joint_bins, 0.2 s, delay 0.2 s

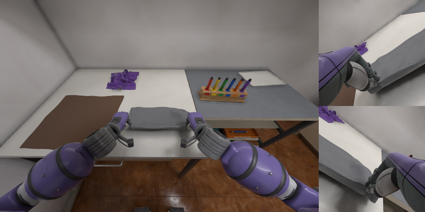R joints 34 45 -45 132 -8 -74 62, 440 -147 861, 29 -1 -96, 96 -1 29, 0, tips 15 40 124, 21 51 126, 6 51 125, -12 47 122. L joints 29 44 -37 132 -6 -70 57, 443 159 861, 29 -1 -96, -96 1 -29, 0, tips 14 -40 125, 24 -48 125, 6 -51 125, -11 -43 56. Torso joints 446. Base. Head 0 49. Camera 158 0 1328, 66 0 -75, 0 -100 0

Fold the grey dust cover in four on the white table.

113 131 126 131 109 134 137 0 128 128 128 128 128 128 128 128 128 128 128 128 112 130 127 131 110 135 136 0 128 128 128 128 128 128 128 128 128 128 128 128 128 128 128 128 128 128
